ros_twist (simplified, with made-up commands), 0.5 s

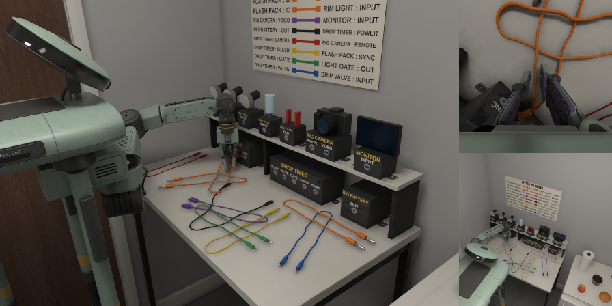R 706 166 42, 0 0 -100, -83 56 0, 18. Base. Camera -27 -970 630, 50 78 -37, 83 -56 -6

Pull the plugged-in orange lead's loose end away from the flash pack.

twist: {linear: {x: 0.001, y: -0.001, z: -0.013}, angular: {x: 0.00, y: 0.00, z: -0.01}}
gripper: {position: 0.018}
cmd_vel: {linear: {x: 0.000, y: 0.000}, angular: {z: 0.000}}
